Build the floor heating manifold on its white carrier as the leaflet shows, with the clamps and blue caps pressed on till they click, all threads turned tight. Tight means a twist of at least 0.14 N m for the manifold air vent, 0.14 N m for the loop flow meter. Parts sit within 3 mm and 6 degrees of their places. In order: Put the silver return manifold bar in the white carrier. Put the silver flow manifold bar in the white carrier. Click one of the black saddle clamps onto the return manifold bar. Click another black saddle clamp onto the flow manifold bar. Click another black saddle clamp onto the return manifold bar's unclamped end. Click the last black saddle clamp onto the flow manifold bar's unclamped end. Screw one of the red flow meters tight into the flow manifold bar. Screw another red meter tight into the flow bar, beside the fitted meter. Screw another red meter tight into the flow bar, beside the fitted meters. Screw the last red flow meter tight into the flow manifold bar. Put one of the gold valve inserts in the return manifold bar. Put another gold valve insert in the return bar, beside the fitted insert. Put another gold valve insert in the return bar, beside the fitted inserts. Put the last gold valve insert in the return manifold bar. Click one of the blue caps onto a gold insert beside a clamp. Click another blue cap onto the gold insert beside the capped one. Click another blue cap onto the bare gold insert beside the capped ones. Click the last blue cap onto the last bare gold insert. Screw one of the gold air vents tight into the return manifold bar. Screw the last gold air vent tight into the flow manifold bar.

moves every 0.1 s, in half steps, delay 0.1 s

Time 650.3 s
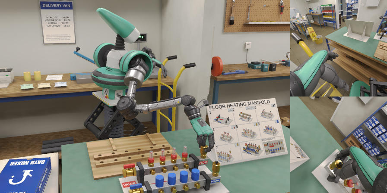C518 R566645521500600500548500412023t515528624i525565625m506567625r491540559l479539553e479620577 L521614729487584448404503529096t515512623i521394624m504394625r487393622l472396602e439618794

R501498497500614500500
R499498496501608502500r499501499l500501499
R499498496499588503500e582480496
R499498498499562503500
R499498498499532503500t505532487r500501499l500501499
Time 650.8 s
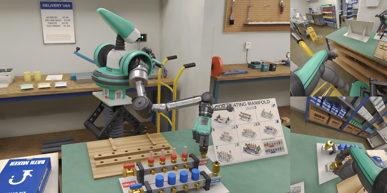C518 R566646521501600499453499412023t514527624i525565625m506567625r490541557l478541552e501617575 L522614730487584448404503529096t515512623i521394624m504394625r487393622l472396602e439618794

R497498499501512502500
hold
hold
R498496497501498502500t504525491i497488496m500487495r500501500
R498496497501494502500t501509498i499496499m500496499
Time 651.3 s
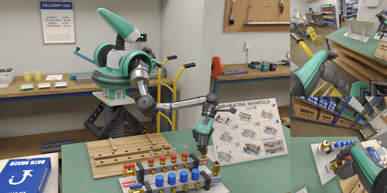C518 R566646521501600499445499417023t514528624i525565625m506567625r490542556l478542551e503617575 L522614729487584448404503529096t515512623i521394624m504394625r487393622l472396602e439618794

R499496498501474502500t500499500i500501500m500501500r500499500
R497496499501450502500i501501500r500499500
R497498499501420502500t500499500i500502500m500502500e427510498
R498500501501398502500t500499500i500503500m500502500
R498500501501386502500t500495499i500506500m500506500r500500501l500499501e407504504
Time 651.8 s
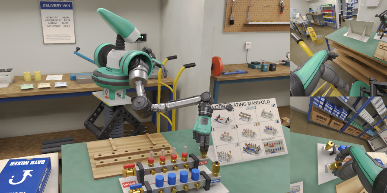C518 R566645521500600499485499401029t514524625i524567625m506568625r490542556l478542551e490619575 L522614729487584448404503529096t515512623i521394624m504394625r487393622l472396602e439618794

R497500502501382502500t500493499i500507500m500506500r500499504
R497502502500382500500t501495500l501498505
R498502501502382499500t501498500i499503500r500499507l501499504
R497500499502382499500l501499506
R499498498502382499500t500501500r500500504
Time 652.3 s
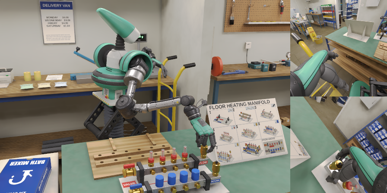C518 R566645521499600499578500437042t515518624i524574625m506575625r490540562l479540555e475617576 L521614729487584448404503529096t515512623i521394624m504394625r487393622l472396602e439618794

R499500498502382499500r500500502l500499503
R500500500502382499500r500500502
R500498500502382499500l500500501
R501498502502386499500
R501498502502410499500
